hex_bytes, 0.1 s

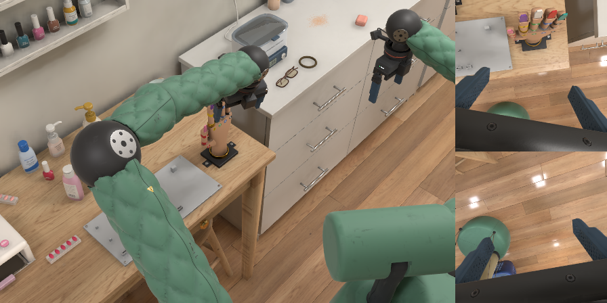R 457 1046 1207, 0 100 0, 73 0 68, 110. L 35 1033 1101, -13 96 26, 89 0 45, 110. Base. Camera 1313, 1 74 68, 100 -1 0

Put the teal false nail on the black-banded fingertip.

done
